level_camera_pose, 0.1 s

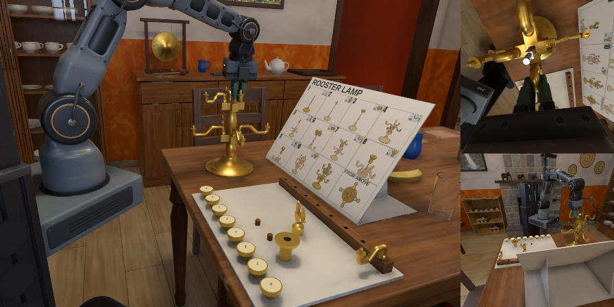R 30 175 1014, -4 99 14, 97 1 26, 11. Base. Camera 1211, 1 35 94, 100 -4 0
R507544504496599514597501526011 B500500500

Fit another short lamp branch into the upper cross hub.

R508546504496599513597501526000
